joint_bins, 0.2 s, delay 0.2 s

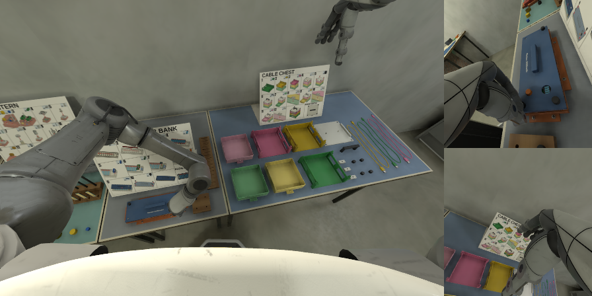R joints 69 72 -35 99 -107 89 -141, 629 -295 554, 0 0 -100, 100 0 0, 104, tips 9 -10 133, 25 112 135, 6 113 135, -11 113 131. L joints 66 28 -115 95 -96 77 32, 324 178 35, 0 0 -100, 60 -80 0, 0, tips 19 -45 121, 20 -56 121, 7 -47 70, -11 -45 62. Torso joints 877. Base. Camera 126 -2 785, 57 1 -82, 1 -100 0

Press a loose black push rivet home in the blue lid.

128 128 128 128 128 128 128 255 128 128 128 128 128 128 128 128 128 128 128 128 131 131 129 135 129 130 131 0 127 137 130 127 120 131 128 130 131 128 128 131 128 128 128 128
